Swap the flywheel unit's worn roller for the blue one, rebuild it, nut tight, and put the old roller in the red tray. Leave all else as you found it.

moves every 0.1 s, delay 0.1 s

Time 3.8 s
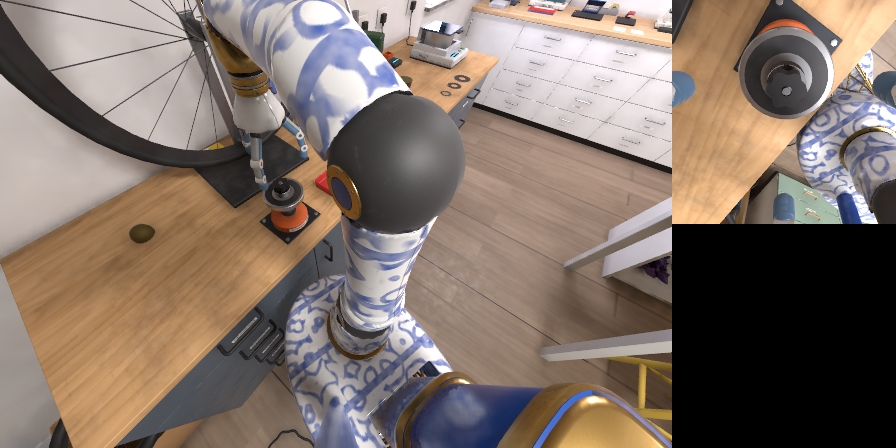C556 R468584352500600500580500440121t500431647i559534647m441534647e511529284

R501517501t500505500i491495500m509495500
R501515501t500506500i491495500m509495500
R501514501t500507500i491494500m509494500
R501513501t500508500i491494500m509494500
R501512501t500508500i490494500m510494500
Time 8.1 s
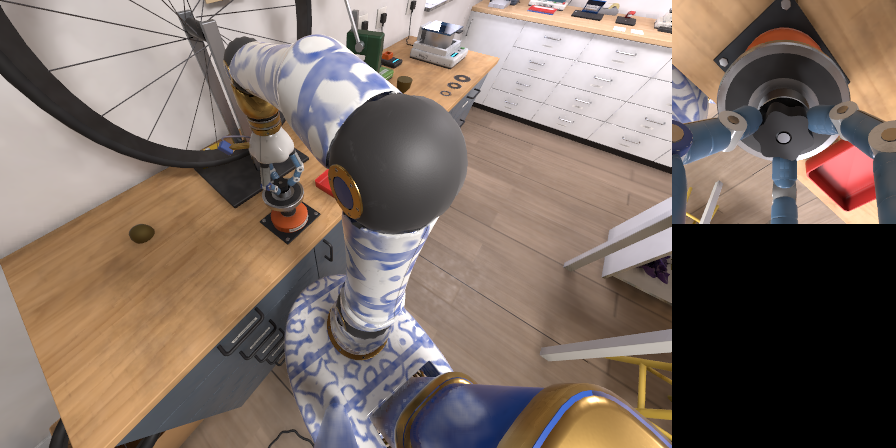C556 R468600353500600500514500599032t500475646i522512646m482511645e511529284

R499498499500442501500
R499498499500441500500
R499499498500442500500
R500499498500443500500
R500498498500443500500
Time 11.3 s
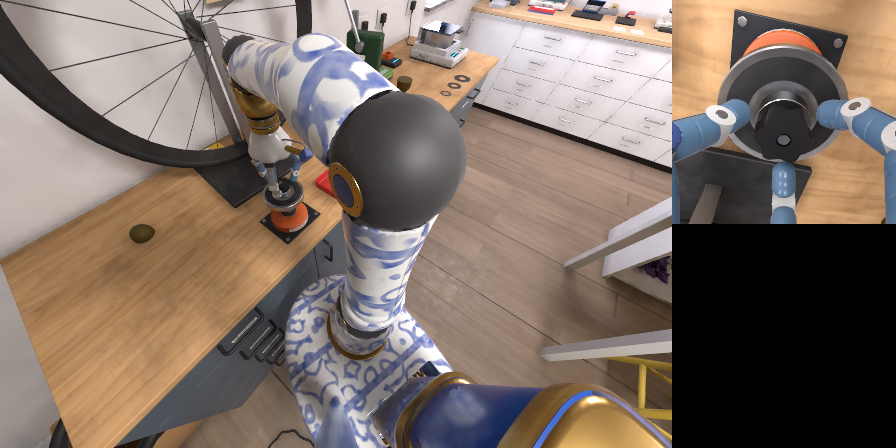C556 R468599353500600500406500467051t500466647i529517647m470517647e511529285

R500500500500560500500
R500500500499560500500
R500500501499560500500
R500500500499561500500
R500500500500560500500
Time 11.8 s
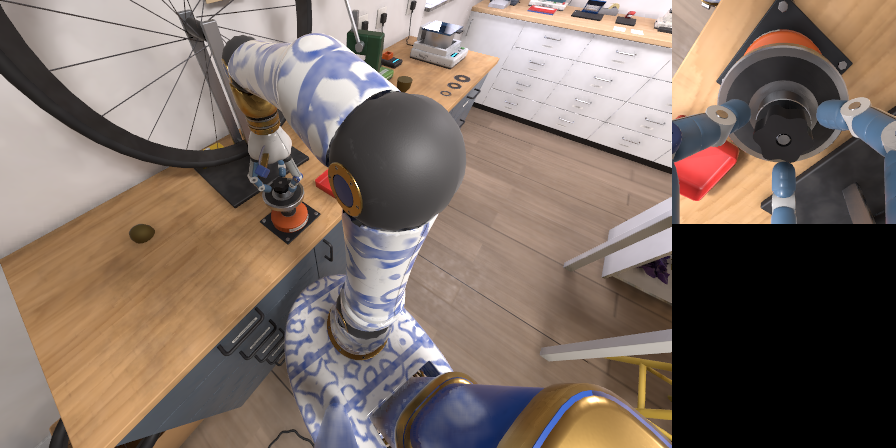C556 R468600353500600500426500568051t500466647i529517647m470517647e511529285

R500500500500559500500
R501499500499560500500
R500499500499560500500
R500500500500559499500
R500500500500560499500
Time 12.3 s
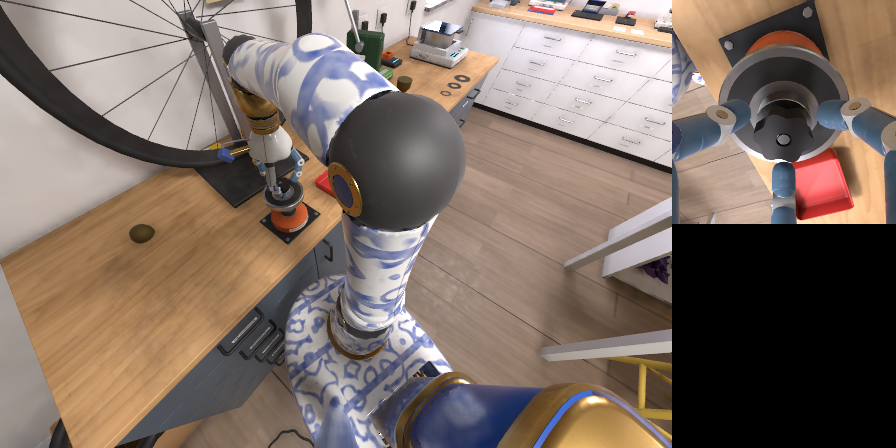C556 R468599353500600500523500597051t500466647i529517647m470517647e511529285

R500500500500560500500
R500500500500560500500
R500500500500560500500
R500499500499560500500
R500499500499560500500
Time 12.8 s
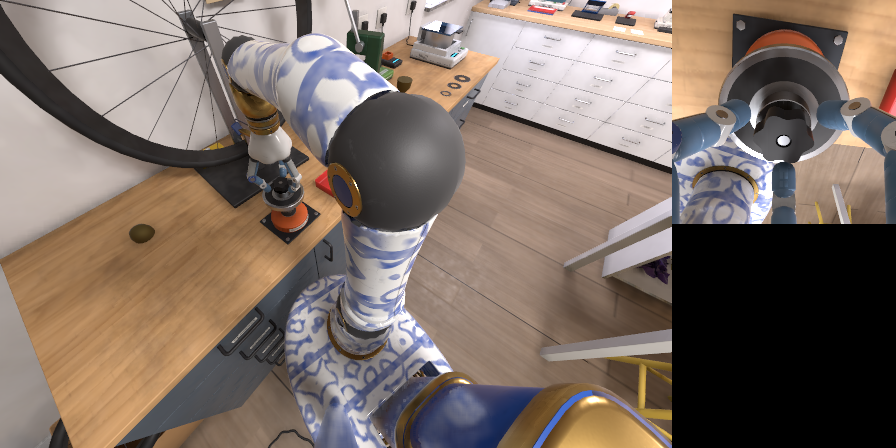C556 R468599353500600500597500526051t500466647i529517647m470517647e511529285

R500500500500560500500
R500500500500557499500
R501500500500535499500
R500500500500514500500
hold
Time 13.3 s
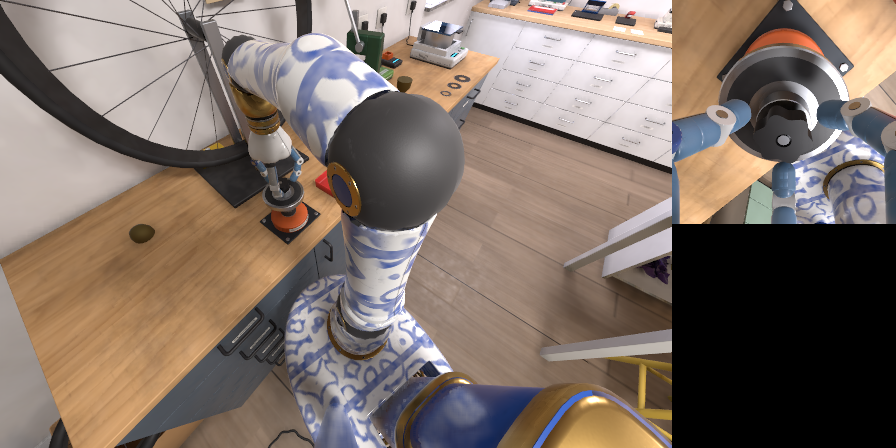C556 R468600353500600500588500453051t500466647i529517647m470517647e511529285

hold
Rt500503500i498498500m502499500
Rt500506500i496497500m504498500
Rm504498500
Rt500506500i496498500m504498500
Rt500506500i496498500m504498500
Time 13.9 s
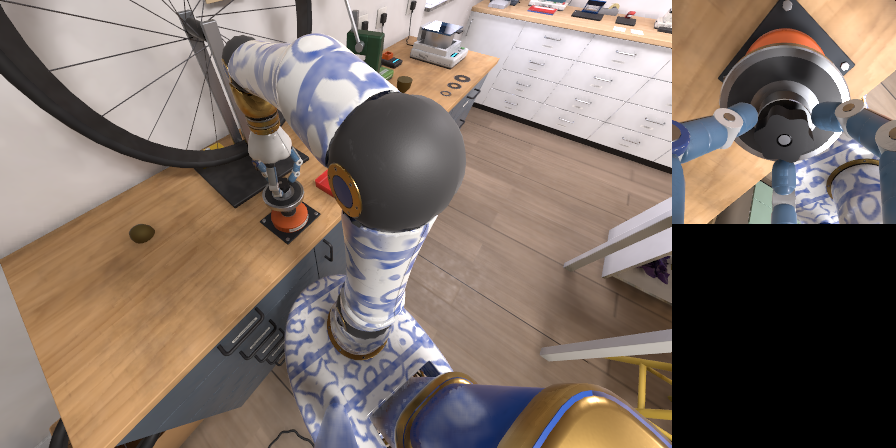C556 R468599353500600500588500453041t500473647i525514647m474515646e511529285

Rt500505500i496498500m504498500
Rt500501500i496498500m504498500
Rt500500499i500500499m504498500
Rt500506498i494496498m505497498
Rt500515494i485491493m514492493
Rt500517493i481489491m516490491
hold
R501499500500496500500t500515494
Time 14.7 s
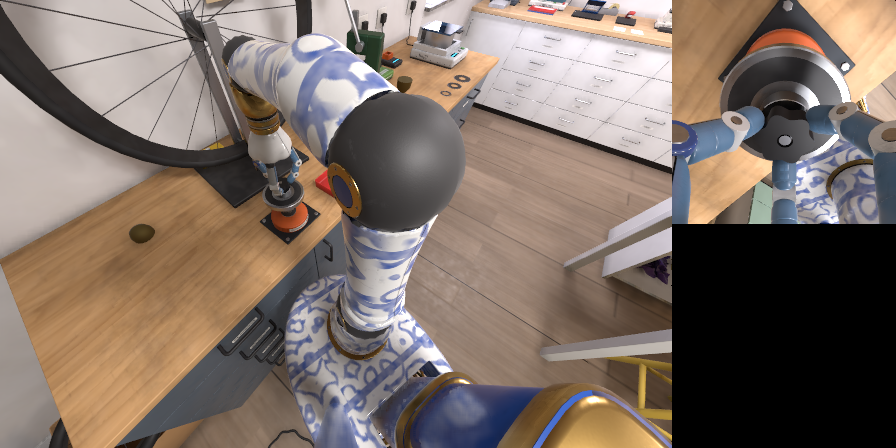C556 R468600353500600500588500453033t500476646i522512646m479513646e511529285

R501499500500476500500i483490492
R501499500500454500500
R500499500500442500500t500517493i482488491m519490491
R500499500500440500500t500519492i480486489m521489489
R501499500500439501500t500521490i478485487m524488487
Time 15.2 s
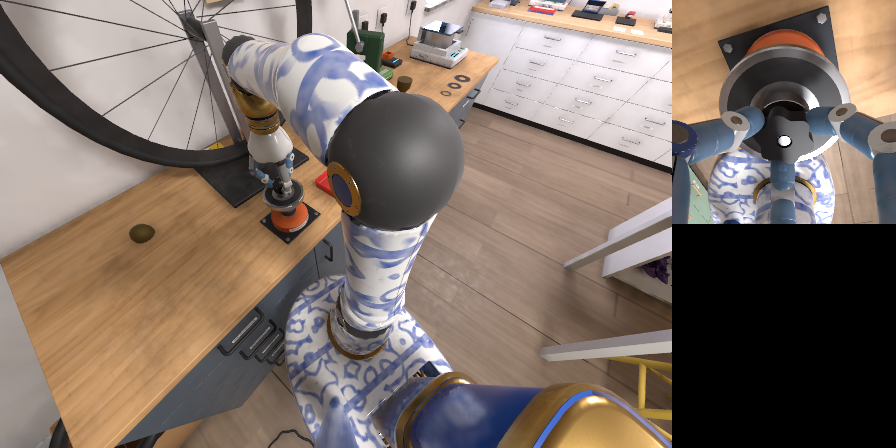C556 R468600353500600500596500527033t500476647i521513646m478512646e511529285

R501499500501439501500
R501499500501439501500
R501499500500439500500
R500499501500439500500
R500499501500440500500
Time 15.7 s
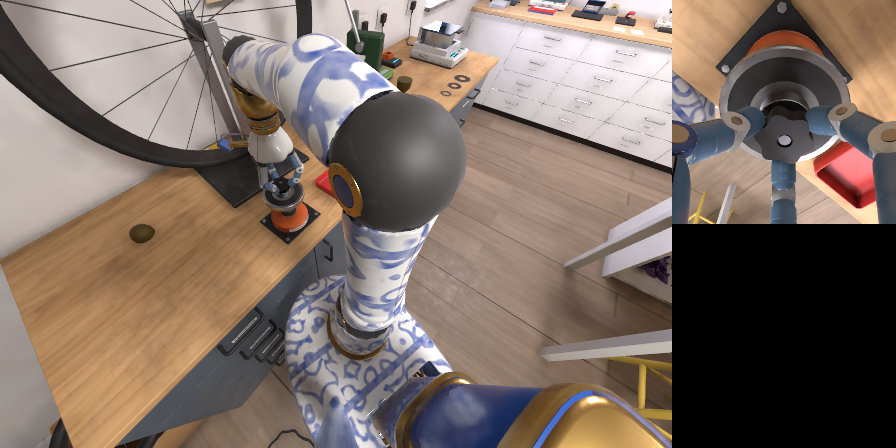C556 R468600353500600500521500598033t500476646i521512646m478512646e511529285

R500499500501439501500
R500499501501439501500
R500498501501439500500
R500498501500439500500
R500499500500439500500
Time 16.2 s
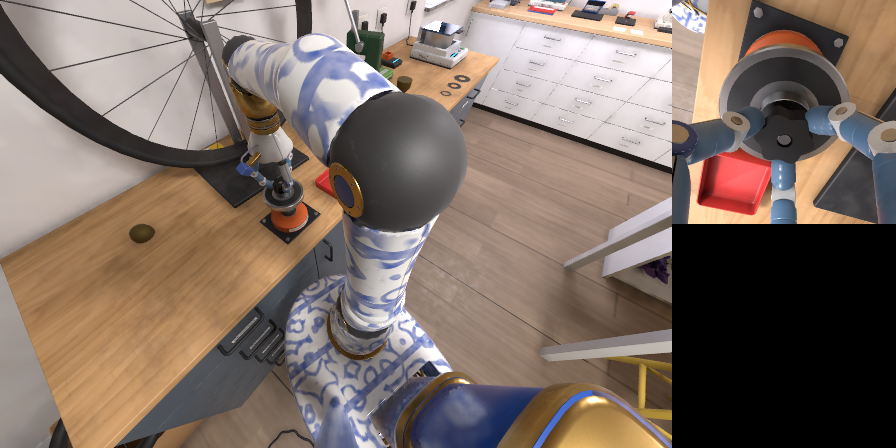C556 R468599353500600500423500564033t500476646i521512646m479512646e512529285

R500498500500439501500
R500498500501439501500
R499498500501440501500
R499498500501439500500
R499498500500439500500
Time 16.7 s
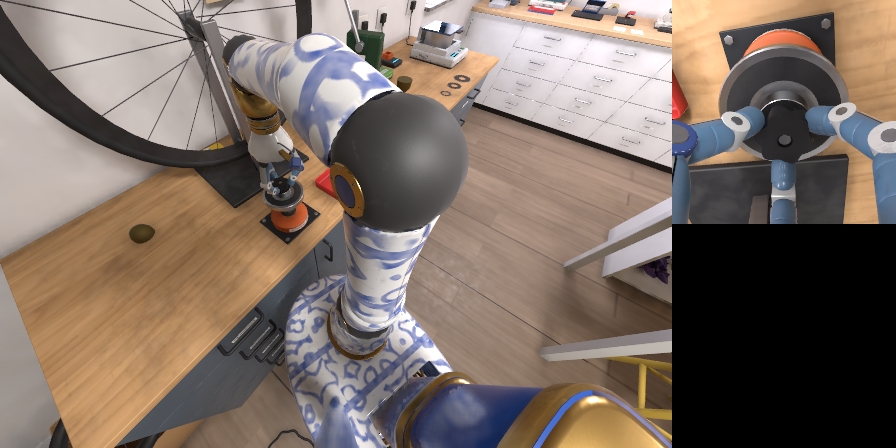C556 R468599353500600500408500461033t500476646i521513646m479512646e512529285

R500498500500439500500t500520491i478484487
R500498500500439501500
R500498500501439501500
R500498500501443501500
R500498499500463500500
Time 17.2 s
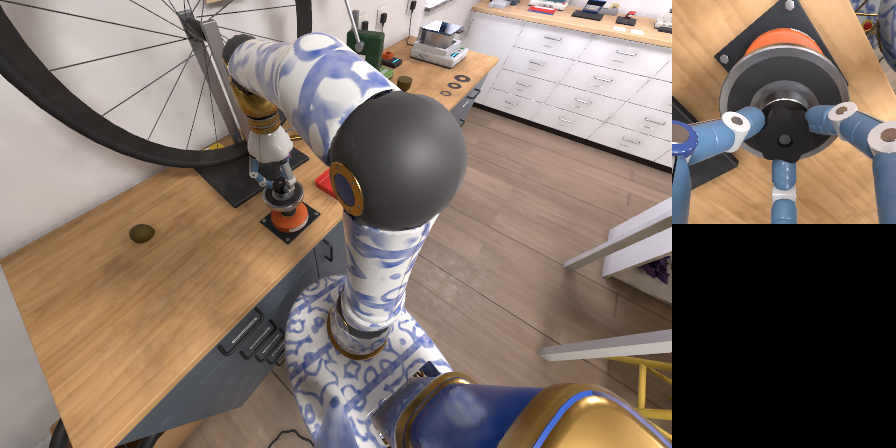C556 R468599353500600500491500400033t500476646i521512646m479512646e512529285

hold
R500498500500497500500
hold
hold
R500499499t500515494i483488491m518490492
R500499499500501500500t500505498i494496498m506497498
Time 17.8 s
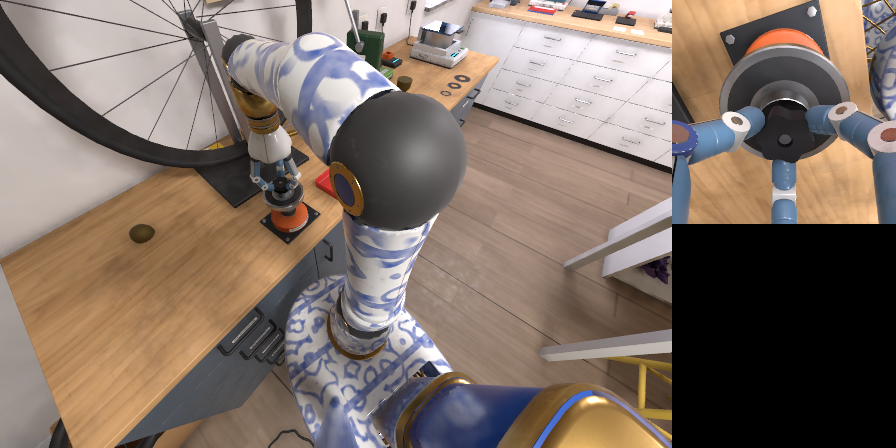C556 R468599353500600500504500400033t500476646i521512646m479512646e512529285

R500499500500505500500t500499500i501500500m499500500
R500499500500513500500t500499500i501501500m499501500
R500500500499531500500t500499500i501501500m498501500
R500500500499548500500t500498500i501501500
R500500500500557500500t500494499i504503499m495502499
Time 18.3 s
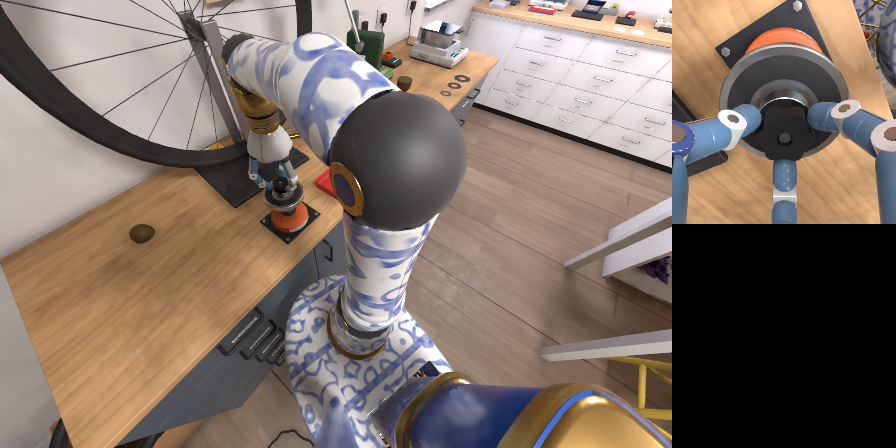C556 R468599353500600500463500407039t500473647i524513647m476514646e512529285

R500500500500559499500t500492500i506504500m494503500
R500500500499560499500t500494500i504503500m496502500
R500500500499560500500t500498500
R500499500500560500500m499501500
R501499500500560500500
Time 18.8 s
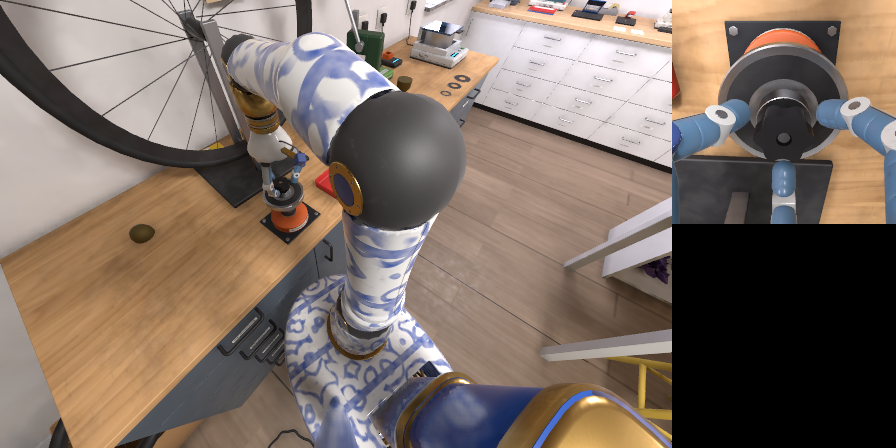C556 R468599353500600500401500487050t500467647i529517647m472516646e512529285

R500500500499560500500
R500500500499560500500
R500500500499560499500
R500500500500559499500
R500500500500559500500
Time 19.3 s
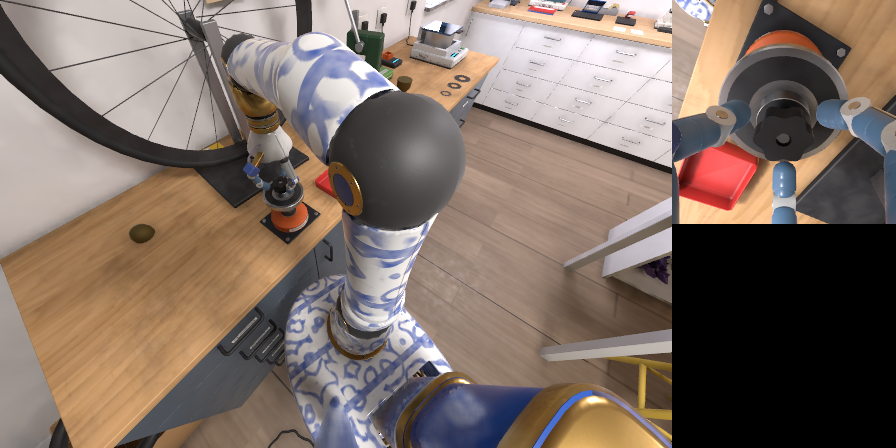C556 R468599353501600500442500582051t500467646i529517647m471517646e511529285

R500500500500559500500
R500500500500560500500
R500500500500560500500
R500499500500560500500
R500499500499560500500
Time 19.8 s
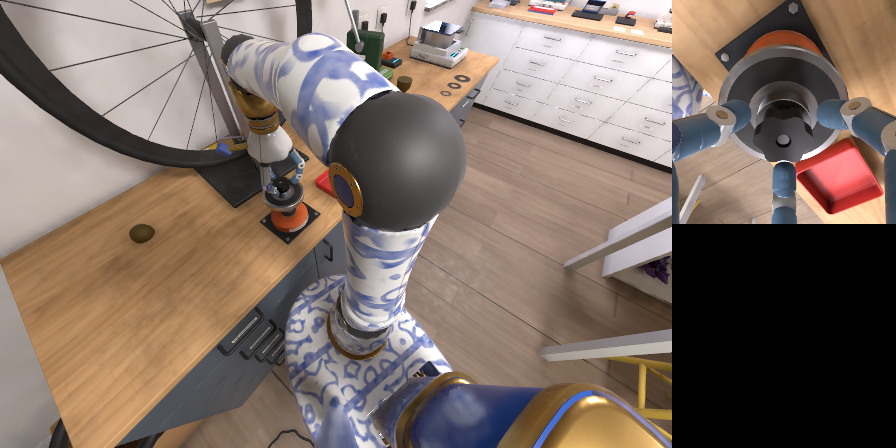C556 R468599353500600500544500590051t500467646i529517647m471517646e511529285

R500500500499560500500
R501500500500560500500
R501500500500560499500
R500500500500560499500
R500500500500559500500
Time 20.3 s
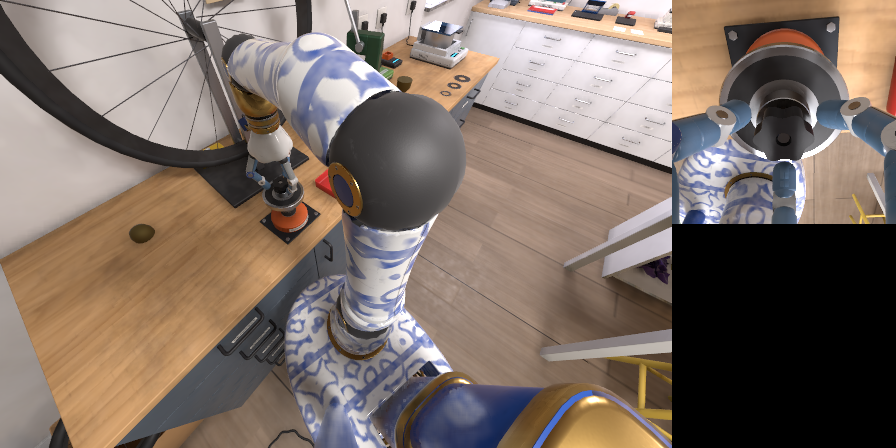C556 R468599353500600500600500504051t500467646i529517647m471517646e511529285

R500499500500555500500
R500499500500536500500
R500500500500514500500
R500500500
hold
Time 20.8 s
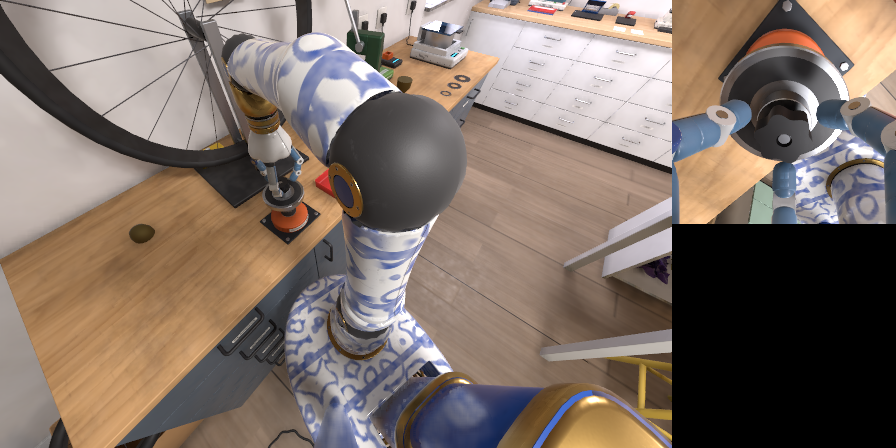C556 R468599353500600500588500453051t500467646i529517647m471517646e511529285

Rt500503500i498499500m502499500
Rt500505500i496497500m504498500
hold
Rt500505500i496497500m503498500
Rt500505500i495498500m503498500
Rt500505500i495498500m503498500
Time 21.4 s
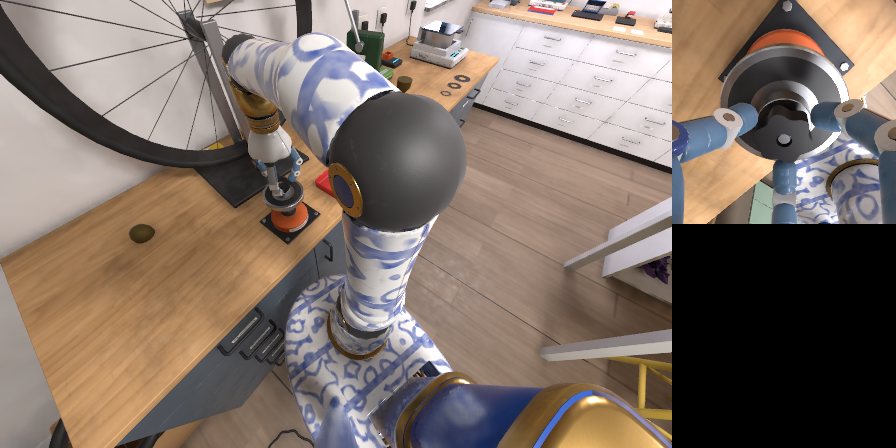C556 R468599353500600500588500453040t500473646i524514647m475515646e511529285

Rt500505500i495498500m503498500
Rt500499500i500500499m503498501
Rt500504499i495497498m504498499
Rt500512495i485491493m513492494
Rt500519492i477487489m520488489
Rt500515494i482490491m516491492
R500500500500496500500
R500500500500476500500
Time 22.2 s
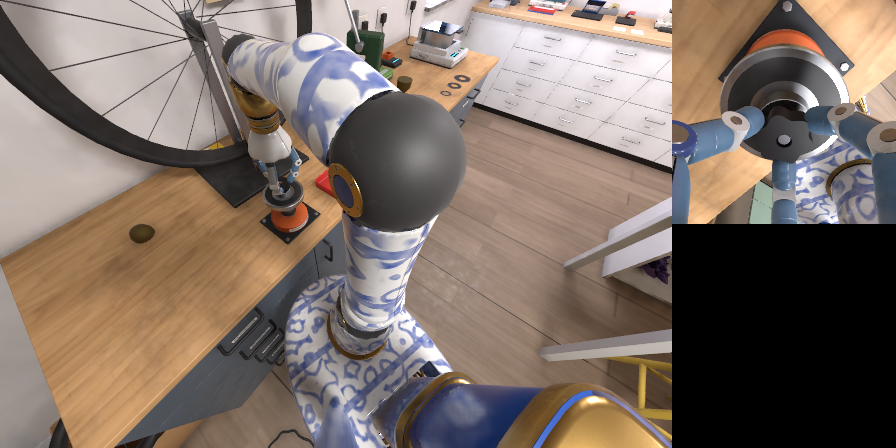C556 R468599353500600500588500453033t500476646i521512646m478513646e511529285

R500499500500454500500
R500499500500442500500t500515494i482488491m517491492
R500499500500439500500t500517492i480487489m520489490
R500499500500438501500t500519491i478486487m522488488
R501499500500440501500t500520491i477485487m523488488
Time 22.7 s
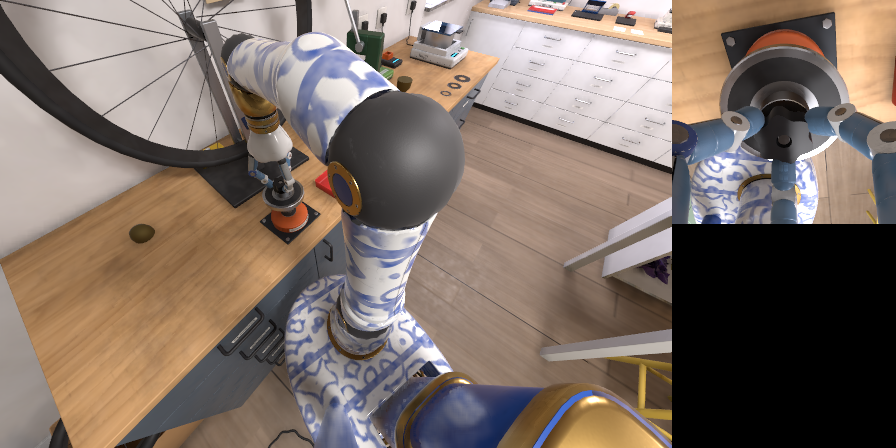C556 R468599353500600500592500538033t500476646i521512646m478512646e511529285

R501499500501440501500m523488487
R501499500501440500500
R501499500501439500500
R500499501500440500500
R500499501500439500500
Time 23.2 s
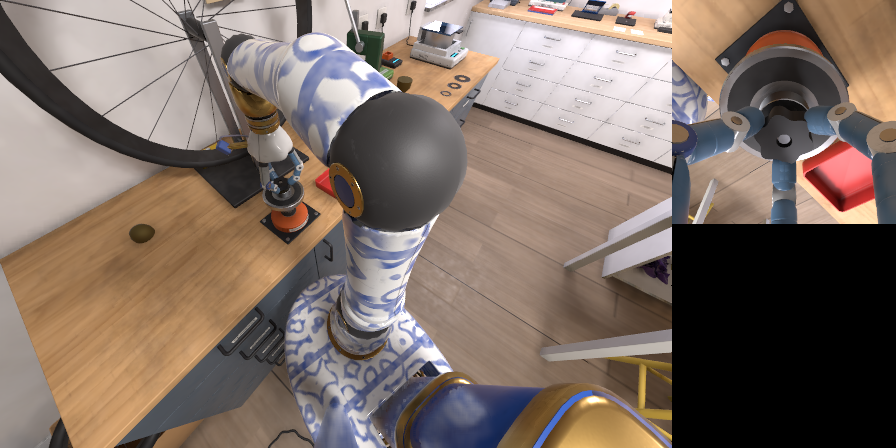C556 R468599353500600500510500600032t500476646i521512646m479513646e512529285

R500499501500439500500
R500499501500440501500
R500499501500440501500
R500499501501439501500
R500499501501439500500
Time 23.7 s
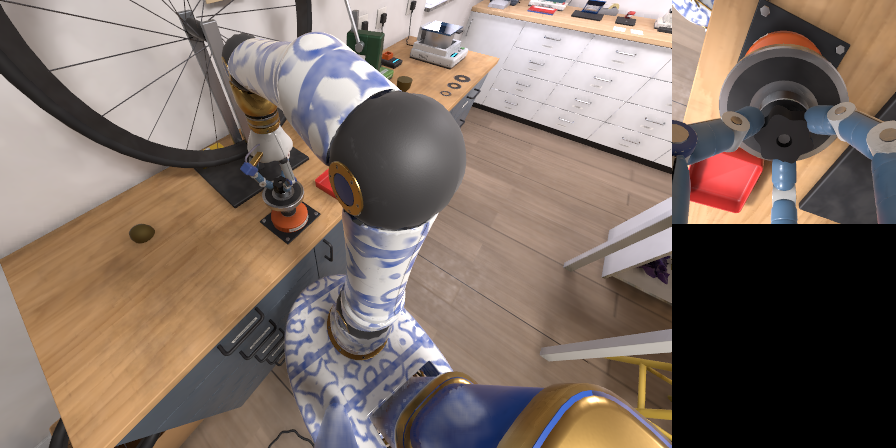C556 R468599353500600500416500555032t500476646i521512646m479513646e512529285

R500499501501439500500
R499499501500439500500
R499498500500440501500
R499498500500439501500
R500499500501439501500
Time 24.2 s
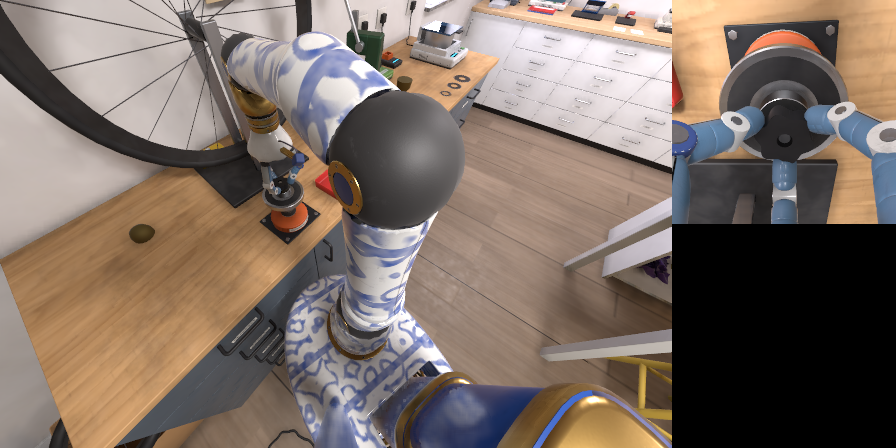C556 R468599353500600499413500451033t500476646i521512646m479513646e511529285

R500499500501439501500
R499498500501439501500
R499498500500443500500
R500498500500463500500
hold
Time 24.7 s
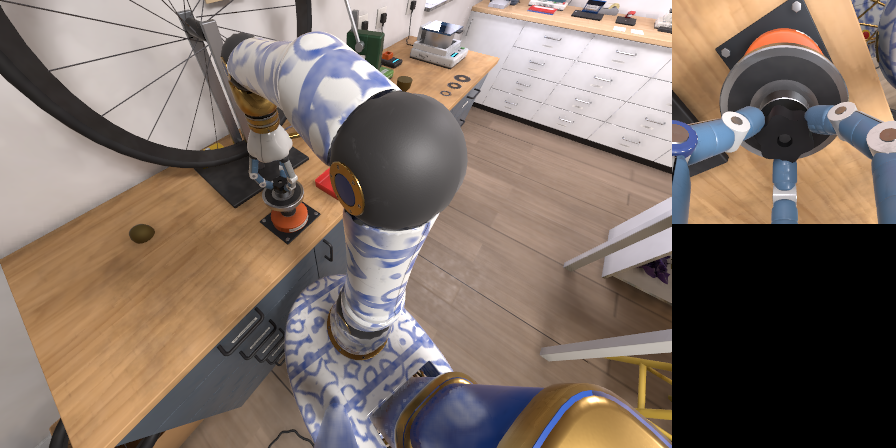C556 R468599353501600500498500400033t500476646i521512646m479513646e511529285

hold
hold
R500499500t500510496i487492494m511493495
Rt500499500i499500500m501500500
R500500500500505500500i501500500m499500500
R499500500500512500500t500499500i501501500m499501500
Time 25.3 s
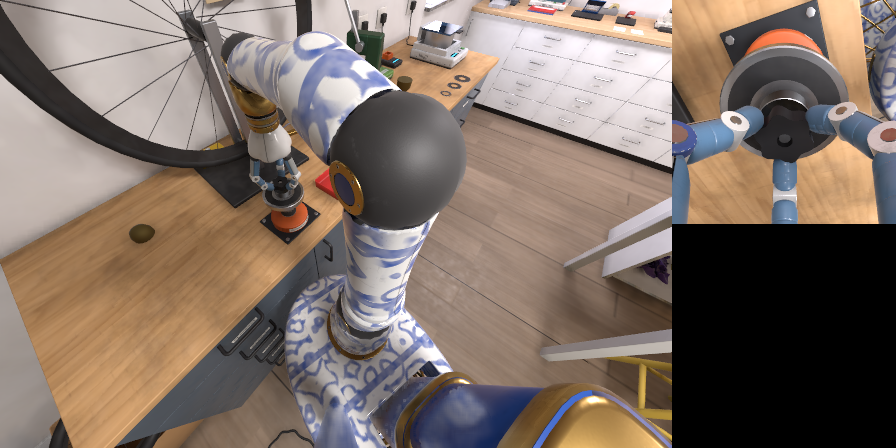C556 R468599353500600500501500400036t500475647i523513647m478514646e512529285

R500500500500531500500t500498500i501501500m499501500
R500500500500549500500t500498500i501502500m498501500
R500500499500557500500t500492500i506504500m493503500
R500500500499559500500i506504499
R500500500499560500500t500495500i504502499m496501500
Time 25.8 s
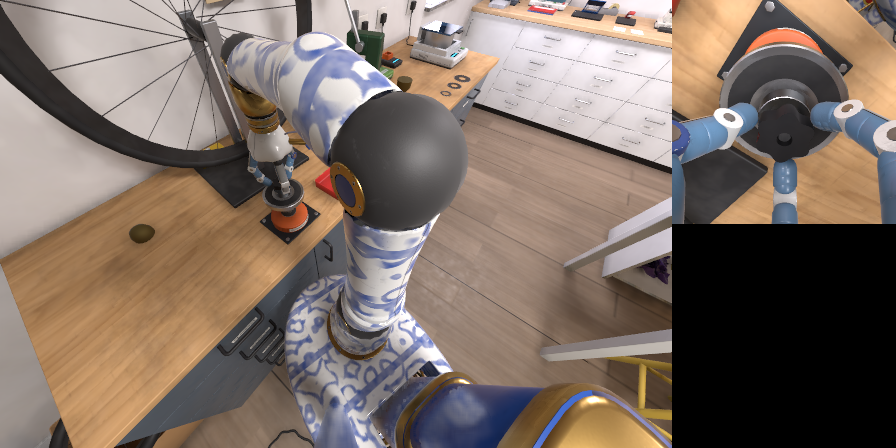C556 R468599353500600500428500431048t500468647i528516647m472517646e512529285

R500500500499560500500
R500500500500560499500
R500500500500559499500
R500500500499559500500
R500499500499559500500
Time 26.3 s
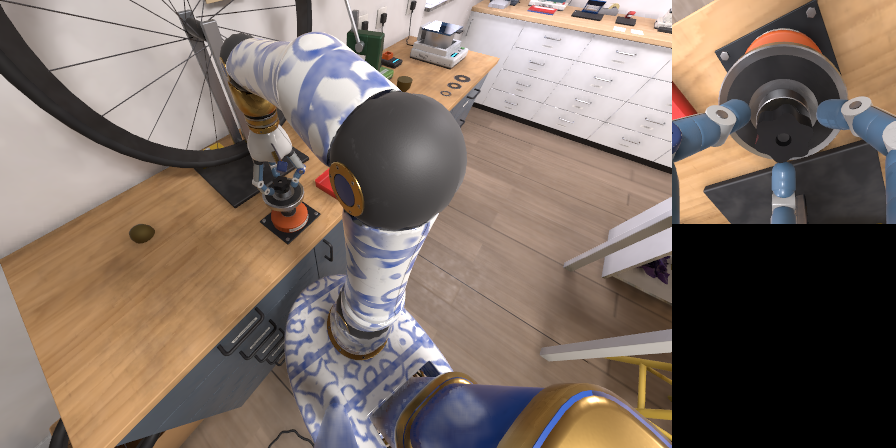C556 R468599353500600500405500530051t500466647i529516646m471517646e512529285

R500499500500560500500
R500500500500559500500
R501500500500560500500
R500500500499559500500
R500500500499559500500
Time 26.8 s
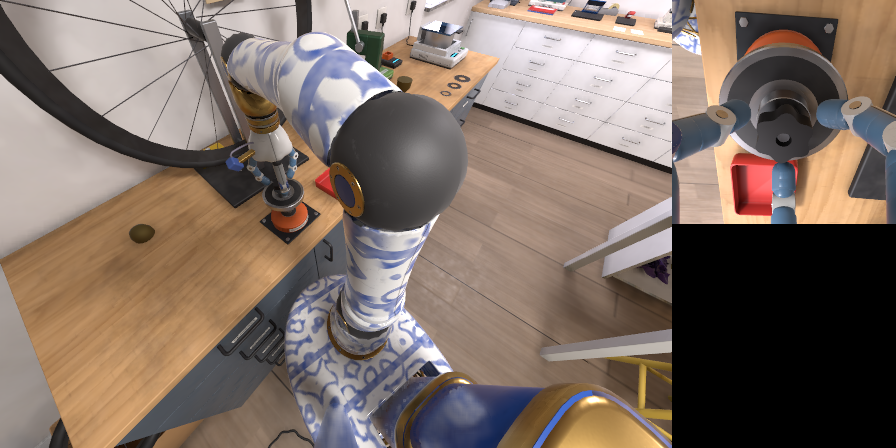C556 R468599353500600500481500598051t500466647i529516646m471517646e512529285

R500500500500559500500
R500500500500560499500
R500499500500561499500
R500499500499560500500
R500500500500560500500
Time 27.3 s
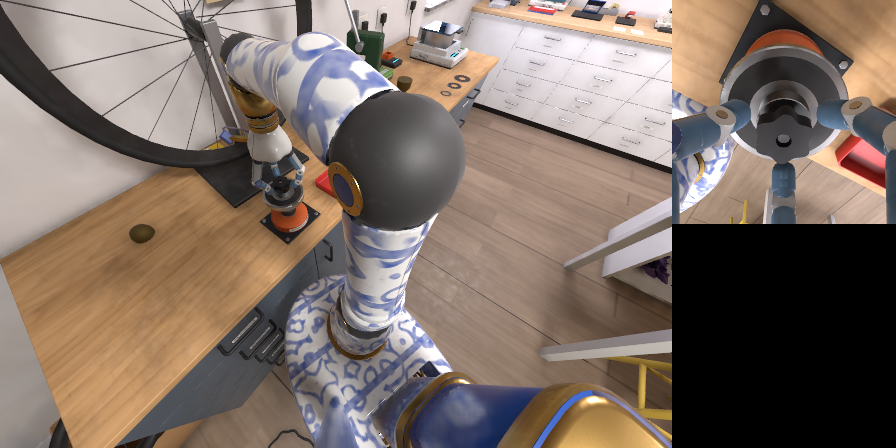C556 R468599353500600500577500564051t500466647i529516646m471517646e511529285

R500500500500560500500
R500500500500560500500
R500499500500560500500
R500500500500555499500
R500500500500536500500
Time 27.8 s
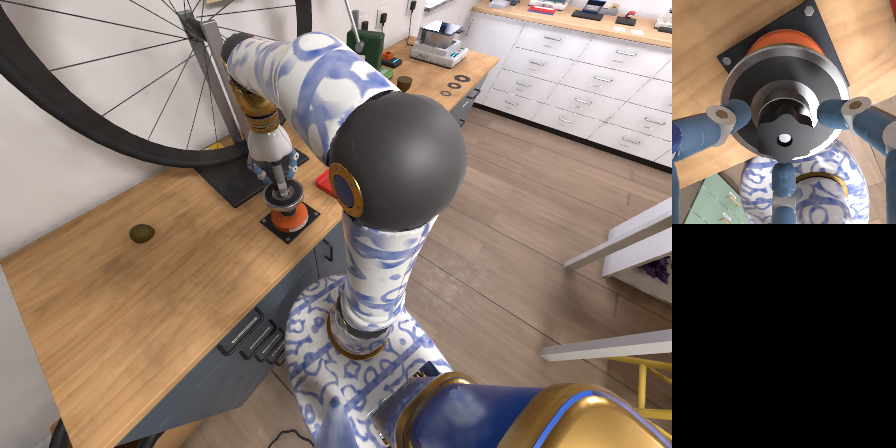C556 R468599353500600500593500464051t500466647i529516646m471517646e511529285

hold
R501500500500502500500
R500500500
hold
Rt500503500i498499500m502499500
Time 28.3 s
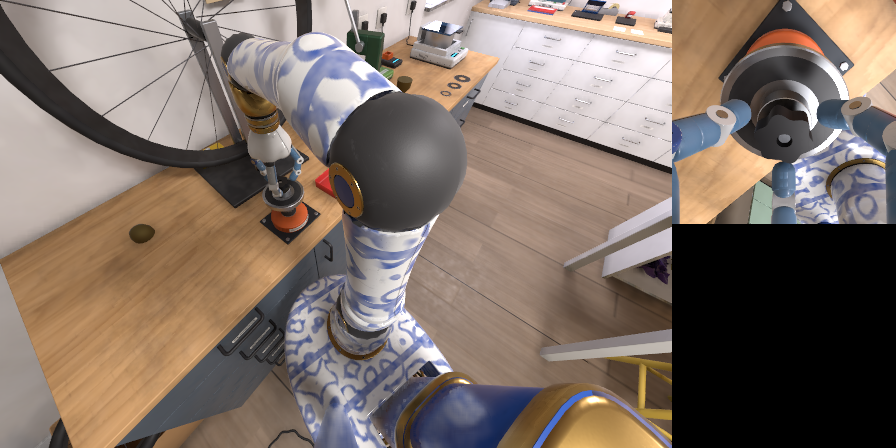C556 R468599353500600500588500453051t500466647i529516646m471517646e512529285

Rt500505500i496498500m504498500
Rt500505500
Rt500505500i496498500m504498500
Rt500505500i497498500m504498500
Rt500505500i497498500m504498500
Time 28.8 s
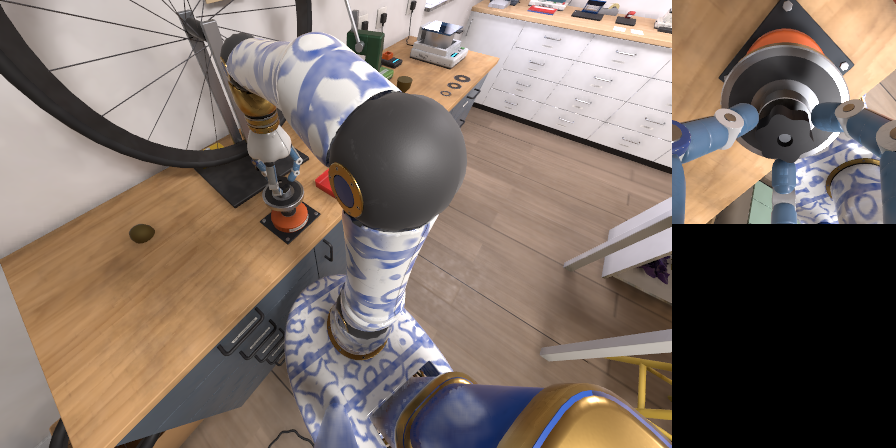C556 R468599353500600500588500453039t500474647i524514646m476514646e512529285

Rt500505500i497498500m504498500
Rt500500499i496498500m504498500
Rt500505498i495497498m505497498
Rt500513495i486492494m514492494
Rt500520491i478488488m522487487
Rt500520491i477487488m523486487
R501499500500496500500i478487488
R501499500500476500500
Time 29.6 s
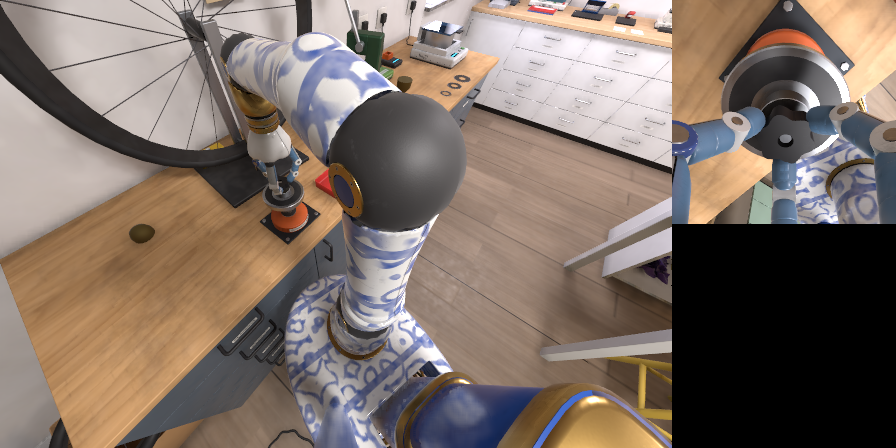C556 R468599353500600500589500454033t500477646i522513646m479512646e512529285

R501499500500454500500m523487487
R500499500500443500500
R500499500500439501500
R501499500500438501500
R501499501501439500500
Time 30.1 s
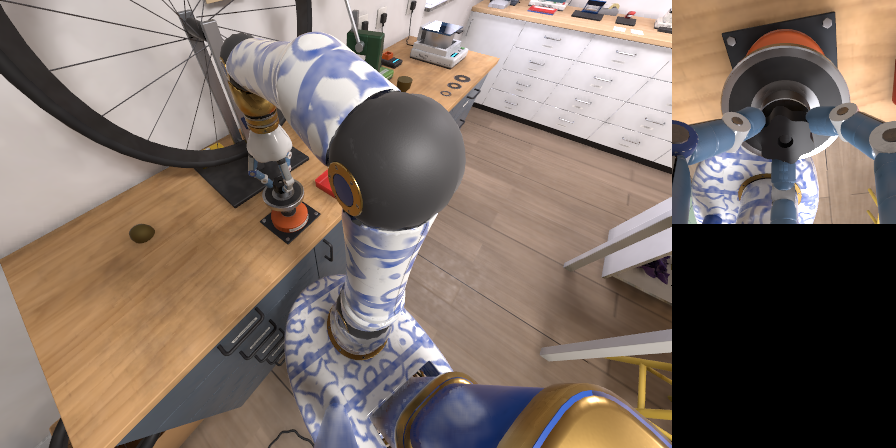C556 R468599353500600500593500538033t500477646i521513646m478512646e512529285

R500499501501439500500
R500499501500440500500
R500499501500439501500
R500499501500439501500
R500499501501439501500
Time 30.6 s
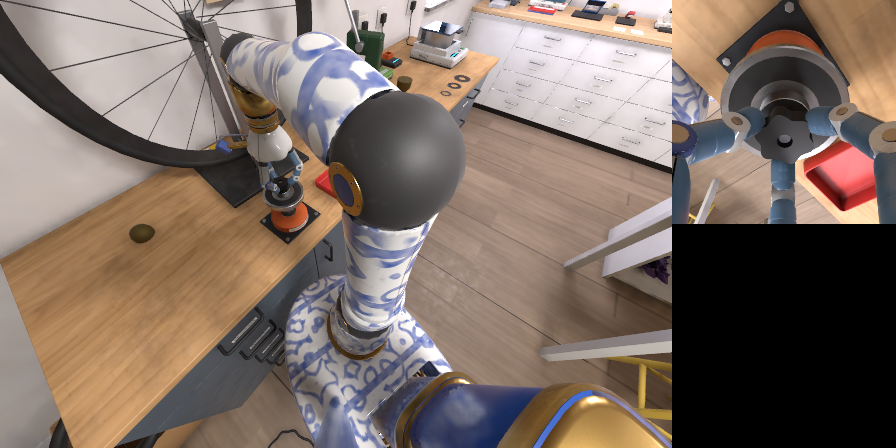C556 R468599353500600500510500600033t500477646i521513646m478512646e512529285

R500499501501439500500i479486488m524488487
R500498501501440500500
R499499501500439500500
R499499501500439501500
R499498501500439501500
